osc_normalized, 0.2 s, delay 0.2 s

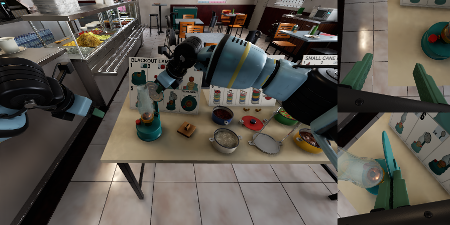R 620 37 1072, 33 46 -83, 83 -56 2, 2. L 487 267 1074, 55 2 -83, -21 -96 -16, 66. Base. Head 0 43. Camera 171 0 1368, 73 0 -69, 0 -100 0

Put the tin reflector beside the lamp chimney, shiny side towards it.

[0.000, 0.002, -0.024, 0.000, 0.000, 0.000, 1.00, 0.000, 0.000, 0.000, 0.000, 0.000, 0.000, -0.20, 0.000, 0.000, 0.000, 0.000, 0.000]
